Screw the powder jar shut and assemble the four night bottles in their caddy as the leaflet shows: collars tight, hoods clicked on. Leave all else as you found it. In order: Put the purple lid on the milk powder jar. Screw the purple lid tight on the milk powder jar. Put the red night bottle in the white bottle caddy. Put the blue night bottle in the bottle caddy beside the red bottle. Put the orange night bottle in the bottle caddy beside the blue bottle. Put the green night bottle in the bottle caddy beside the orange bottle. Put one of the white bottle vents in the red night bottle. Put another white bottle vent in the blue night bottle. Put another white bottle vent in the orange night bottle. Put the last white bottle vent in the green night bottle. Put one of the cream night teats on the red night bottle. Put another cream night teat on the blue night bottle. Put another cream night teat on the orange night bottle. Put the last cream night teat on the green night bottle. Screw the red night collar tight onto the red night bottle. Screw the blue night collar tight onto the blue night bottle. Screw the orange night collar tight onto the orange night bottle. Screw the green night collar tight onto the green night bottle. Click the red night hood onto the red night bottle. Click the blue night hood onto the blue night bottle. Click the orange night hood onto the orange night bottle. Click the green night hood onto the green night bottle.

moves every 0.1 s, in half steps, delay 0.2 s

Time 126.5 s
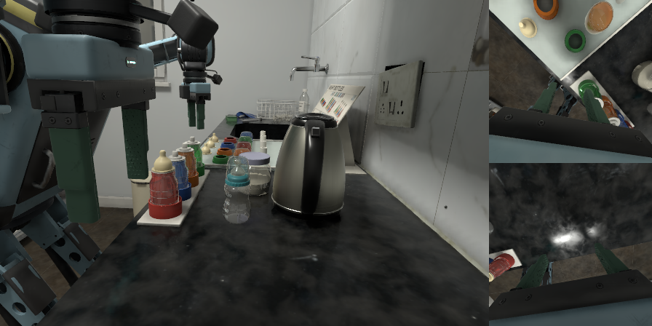C516 R473526320500600500494500400089e406491287 L466536482500600499553499415052e449469557

L505522607
L506532597
L505540584
L505542556
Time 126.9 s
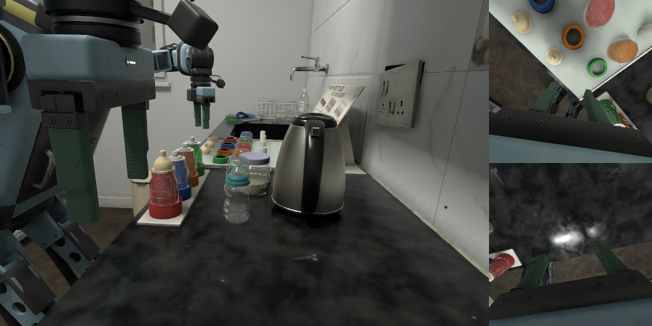C516 R473526320500600500494500400089e406491287 L467540506500600499553499415052e427483573

L502536527
L501522508
hold
hold
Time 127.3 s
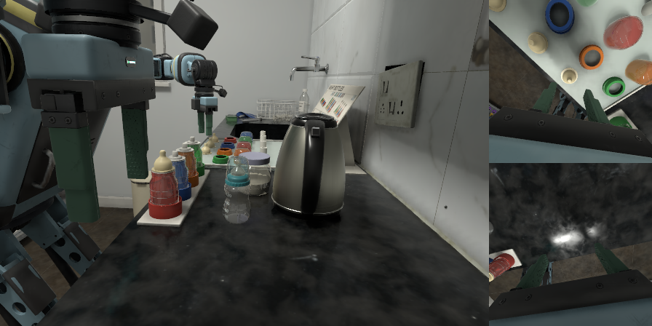C516 R473526320500600500494500400089e406491287 L468549519499600499553500415052e416491577

hold
L501518502
L501540504
L501552504
